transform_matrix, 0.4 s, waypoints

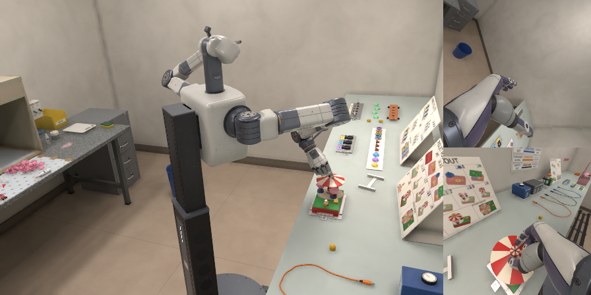R 502 -169 145, 45 -21 -87, -42 -91 1, 18, tips 15 24 124, 16 70 126, 6 43 73, -10 41 63, -22 40 57. L 377 445 661, 99 10 3, 8 -93 36, 96, tips 15 12 123, 21 -106 124, 4 -106 125, -13 -107 122, -28 -104 102. Base. Camera -532 -1302 990, 37 83 -42, 89 -44 -8
right matrix: 0.788 -0.425 0.446 0.502 -0.367 -0.905 -0.215 -0.169 0.495 0.006 -0.869 0.145; gripper: 0.018; thumb: 0.015 0.024 0.124; index: 0.016 0.070 0.126; middle: 0.006 0.043 0.073; ring: -0.010 0.041 0.063; little: -0.022 0.040 0.057
left matrix: -0.065 0.078 0.995 0.377 0.355 -0.930 0.096 0.445 0.932 0.360 0.032 0.661; gripper: 0.096; thumb: 0.015 0.012 0.123; index: 0.021 -0.106 0.124; middle: 0.004 -0.106 0.125; ring: -0.013 -0.107 0.122; little: -0.028 -0.104 0.102
base: 0.000 0.000 0.000

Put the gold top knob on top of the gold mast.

right matrix: 0.788 -0.425 0.446 0.501 -0.366 -0.905 -0.215 -0.168 0.495 0.006 -0.869 0.155; index: 0.015 0.070 0.126; middle: 0.006 0.043 0.074; ring: -0.010 0.040 0.066; little: -0.021 0.040 0.059
left matrix: -0.060 0.073 0.996 0.376 0.355 -0.930 0.090 0.445 0.933 0.359 0.030 0.661
base: 0.001 0.001 0.000
